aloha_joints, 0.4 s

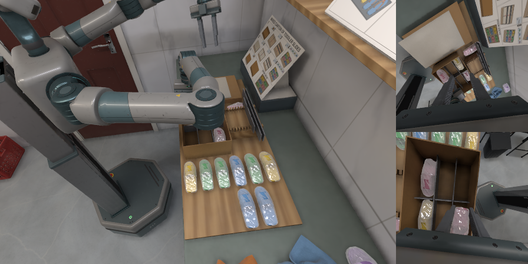R joints 92 49 -96 120 -83 93 13, 471 -260 957, -18 -8 -98, -83 54 11, 42. L joints 105 -8 -87 36 -61 93 -95, 694 -164 1189, -14 -36 -92, 61 -77 21, 48. Torso joints 722. Base. Camera 138 -887 1631, 33 56 -76, 80 -59 -8
[1.841, -0.147, -1.511, 0.625, -1.063, 1.616, -1.665, 0.37, 1.599, 0.860, -1.678, 2.102, -1.456, 1.629, 0.234, 0.32, 0.722, 0.000, 0.000, 0.000]

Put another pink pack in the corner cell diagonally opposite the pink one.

[1.841, -0.146, -1.511, 0.630, -1.063, 1.614, -1.661, 0.37, 1.532, 0.702, -1.762, 1.959, -1.465, 1.719, 0.251, 0.29, 0.722, 0.000, 0.000, 0.000]
